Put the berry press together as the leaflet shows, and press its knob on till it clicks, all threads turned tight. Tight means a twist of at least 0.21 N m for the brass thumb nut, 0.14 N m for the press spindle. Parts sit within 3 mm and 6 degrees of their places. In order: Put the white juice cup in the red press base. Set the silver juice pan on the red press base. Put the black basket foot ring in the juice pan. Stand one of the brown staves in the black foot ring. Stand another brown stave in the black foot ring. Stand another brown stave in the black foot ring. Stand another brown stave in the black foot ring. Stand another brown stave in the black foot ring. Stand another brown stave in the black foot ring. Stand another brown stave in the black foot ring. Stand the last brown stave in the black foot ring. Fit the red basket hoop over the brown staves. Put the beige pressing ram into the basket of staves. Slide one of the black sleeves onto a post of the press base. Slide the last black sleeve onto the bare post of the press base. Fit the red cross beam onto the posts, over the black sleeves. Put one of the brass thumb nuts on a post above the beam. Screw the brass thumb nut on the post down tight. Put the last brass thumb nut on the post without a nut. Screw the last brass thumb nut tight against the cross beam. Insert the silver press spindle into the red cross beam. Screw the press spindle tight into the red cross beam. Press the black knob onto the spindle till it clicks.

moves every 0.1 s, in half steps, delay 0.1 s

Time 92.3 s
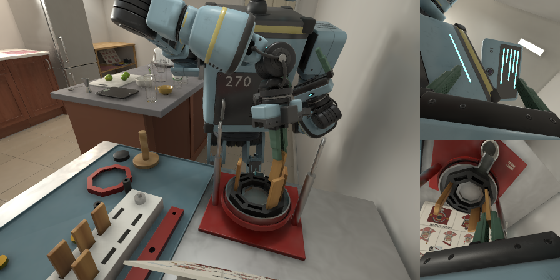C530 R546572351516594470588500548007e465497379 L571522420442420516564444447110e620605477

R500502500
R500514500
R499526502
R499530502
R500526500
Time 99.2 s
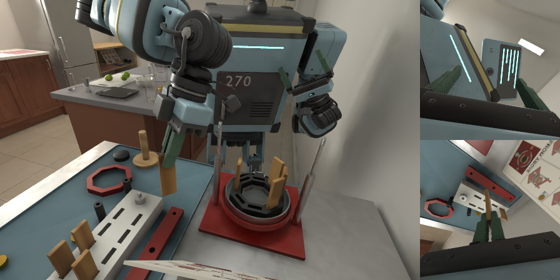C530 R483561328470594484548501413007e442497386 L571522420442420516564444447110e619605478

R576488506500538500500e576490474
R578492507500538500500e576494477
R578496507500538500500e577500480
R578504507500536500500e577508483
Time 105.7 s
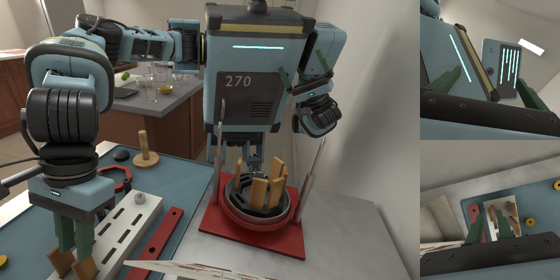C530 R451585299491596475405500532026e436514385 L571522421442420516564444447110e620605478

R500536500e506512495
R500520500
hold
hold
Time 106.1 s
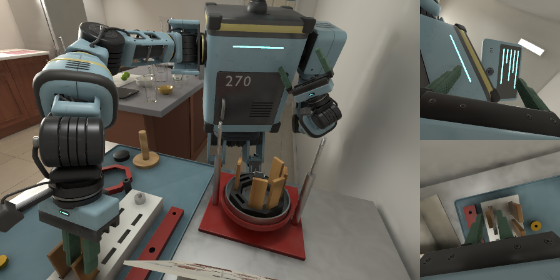C530 R451594299491596475405499532026e437518384 L571522420442420516564444447110e619605478

R500498500500500500474
hold
hold
hold
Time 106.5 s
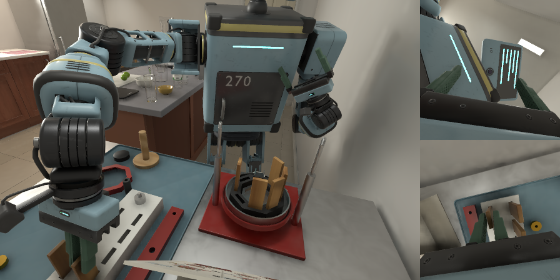C530 R451594299491596475405499532008e437518384 L571522420442420516564444447110e619605478

R500494500
R500468500
R503438502500498500500
R515420510500490500500
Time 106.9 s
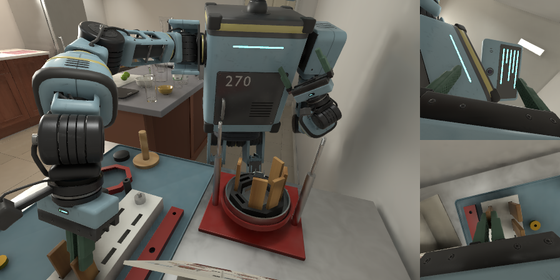C530 R451591299491596475405499532007e437517385 L571522420442420516564444447110e619605478

R530418520500480500500e482452519
R548426533500470500500
R560440543502464501500
R568450546500464500500
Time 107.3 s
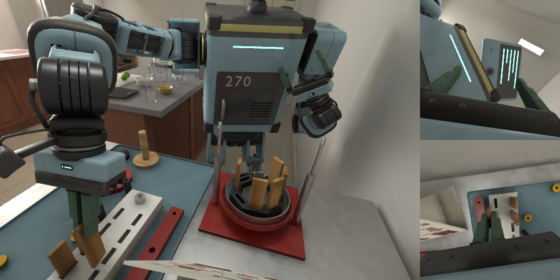C530 R457574303495596474402500518007e433507389 L571522420442420516564444447110e619605478

R573456550500464500500
R573460552501462498500e493472514
R573462552501462498500
R573462552500464500500
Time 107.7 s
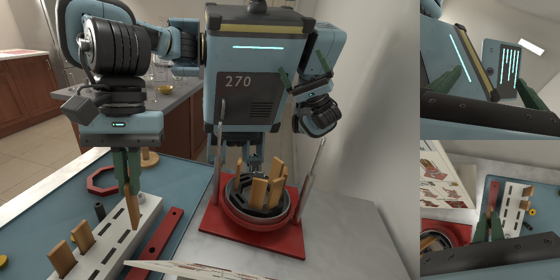C530 R473564314502596473401500490007e429501393 L571522420442420516564444447110e619605477

R573464552502464501500
R573464552500464500500
R573464552501464498500e508478503
R572464554501462498500e512478501
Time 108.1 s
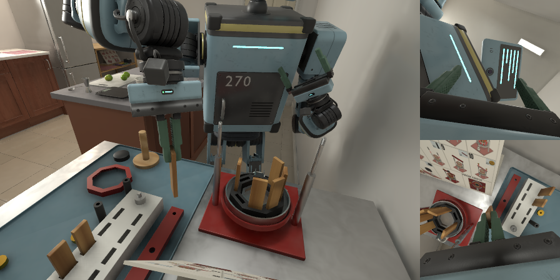C530 R487556324509596475406499465007e429497394 L571522420442420516564444447110e619605478

R574466555500462500500e516478499
R574470555500464500500
R575478556502464501500
R580488553500464500500
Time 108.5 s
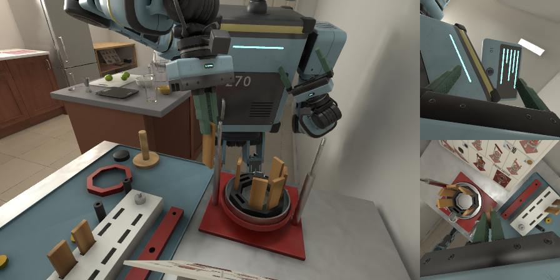C530 R503548337516596478420500440007e433492394 L571522420442420516564444447110e620605478

R584502550501462498500
R582520546501462498500e541500475
R579532540500464500500e545502473
R573550535500464500500e545516470
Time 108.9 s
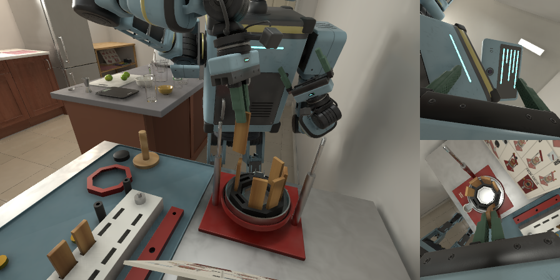C530 R523548350522596485443500418007e441491390 L571522420442420516564444447110e619605478

R565566530501464498500e539530468
R547572520499470497500
R527582514500478500500
R513562506500488500500
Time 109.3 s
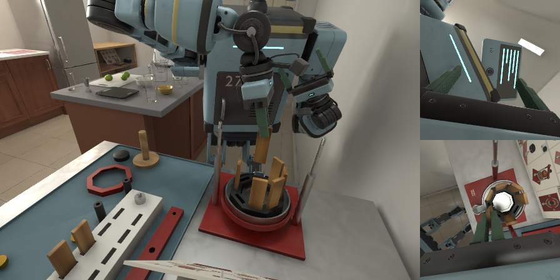C530 R537561356526596491466501406007e450497383 L571523420442420516564444447110e619605478

R503544502500496500500
R500524500
hold
hold
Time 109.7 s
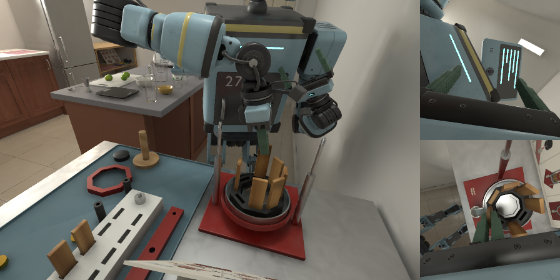C530 R539571357526596493471501404007e451502380 L571522420442420516564444447110e620605477

hold
R499512502
R499526502e501506498
R499530502
R500526500
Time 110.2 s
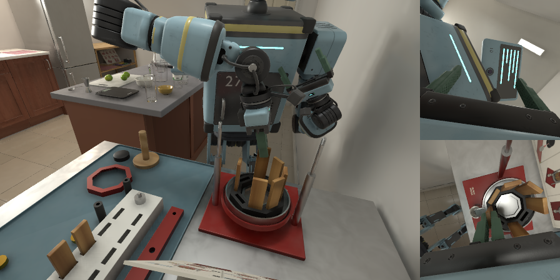C530 R539575358526596493471501404007e451503380 L571522420442420516564444447110e620605478

R500518500
hold
hold
R500500500500500500511
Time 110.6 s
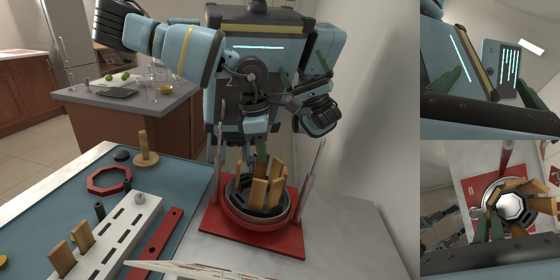C530 R539578358526596492471500404007e452505380 L571522420442420516564444447110e620605478

hold
hold
hold
R500494500
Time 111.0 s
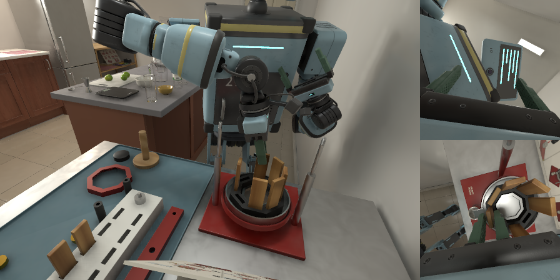C530 R539578358526596492471500404018e452505380 L571522420442420516564444447110e620605478

R498464499
R497432498500502500508
R479422488501514503500e488456518
R460428477503526507500e483456522
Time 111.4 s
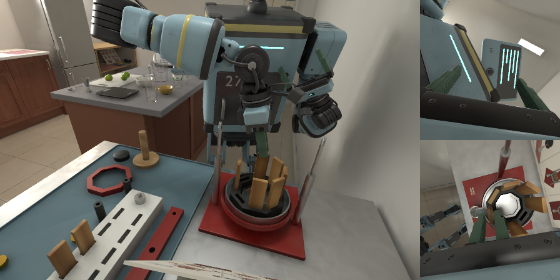C530 R538570357526596492470500404019e451502381 L571522420442420516564444447110e619605478

R443444466504532508500e475468522
R432464458504534508500e469482520
R426482456504536508500e469492517
R423486457504536508500e470492519
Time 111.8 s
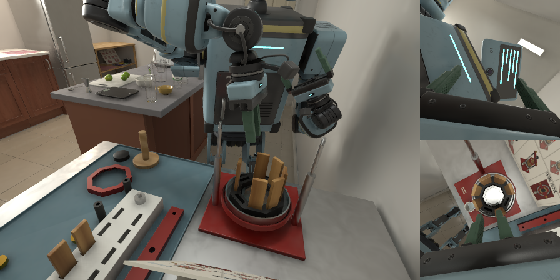C530 R527558350519598490450501414026e446495386 L571523420442420516564444447110e619605478

R423492457505536506500e474496516
R421494456505536506500
R420498457507536507500
R421500460507536507500
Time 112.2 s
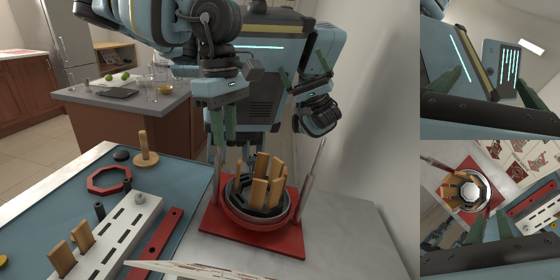C530 R509556341511599489428501431026e439494389 L571522421442420516564444447110e620605478

R419500462507536505500
R418502464507536505500e484502509
R419508466507536505500e487500508
R419512469507536505500
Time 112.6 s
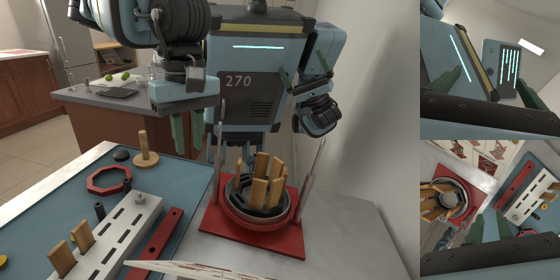C530 R491556332504600493411501454026e435495391 L571522420442420516564444447110e620605478

R418516471508536503500
R420520472508536503500
R419524474508536503500
R422524473509536501500e498516496
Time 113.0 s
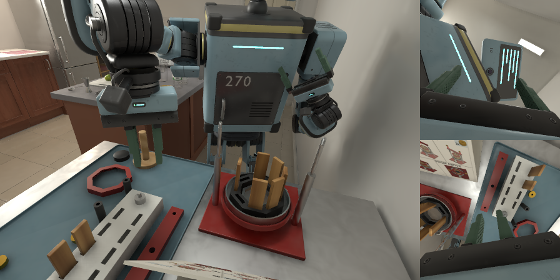C530 R474560325500600498402500480026e433499392 L571522420442420516564444447110e620605478

R422526473509536501500e503516492
R423526474507534500500e505520489
R426534476507536500500
R432544475508536498500
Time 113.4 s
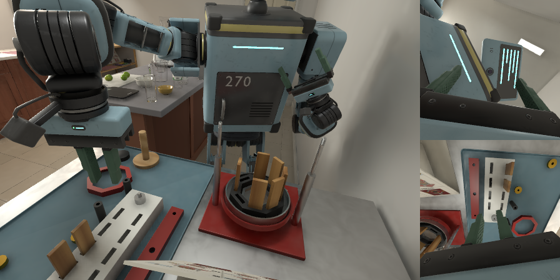C530 R458565320500600504400500504026e433503390 L571522420442420516564444447110e620605478

R446560480507530500500
R460566485504522501500
R477558491503512499500
R492542497
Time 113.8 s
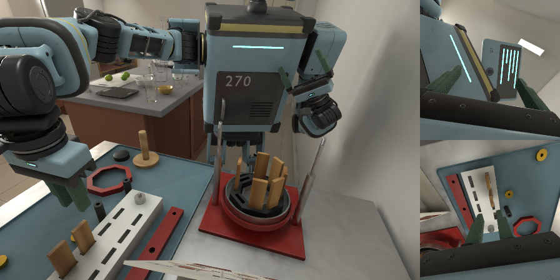C530 R444578315502599511404499530026e436512386 L571522420442420516564444447110e619605478

R500520500500502500500
hold
R500500500
hold
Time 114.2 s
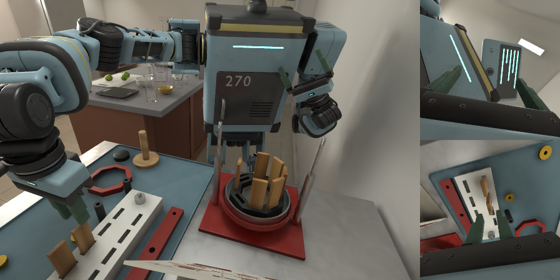C530 R443583315503599511405499532026e437515385 L571522420442420516564444447110e620605478

R500504500
R500526500
R500546500e503516495
R500550500
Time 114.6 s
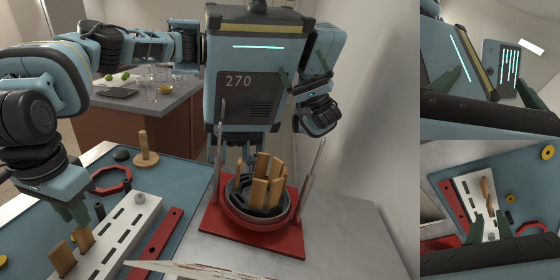C530 R443587315503599511405499532026e437517385 L571522420442420516564444447110e619605478

R499538497
R501518498
hold
hold
